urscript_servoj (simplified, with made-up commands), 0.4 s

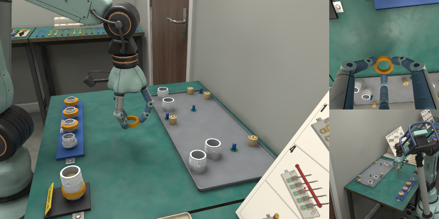R joints 15 -20 119 5 67 -72, 312 -64 91, 1 1 -100, 57 82 1, 40, tips 0 -28 146, 24 14 146, -25 15 146. Torso joints 23. Base. Camera 237 -691 444, 23 86 -46, 97 -26 0
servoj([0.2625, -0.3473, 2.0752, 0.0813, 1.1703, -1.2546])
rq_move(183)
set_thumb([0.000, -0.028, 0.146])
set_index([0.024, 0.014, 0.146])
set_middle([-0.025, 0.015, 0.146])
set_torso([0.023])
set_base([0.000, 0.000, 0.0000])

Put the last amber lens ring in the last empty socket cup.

servoj([0.3136, -0.5997, 2.2894, 0.0930, 1.2224, -1.3359])
rq_move(209)
set_thumb([0.000, -0.019, 0.143])
set_index([0.012, 0.007, 0.141])
set_middle([-0.014, 0.008, 0.141])
set_base([0.000, 0.000, -0.0001])
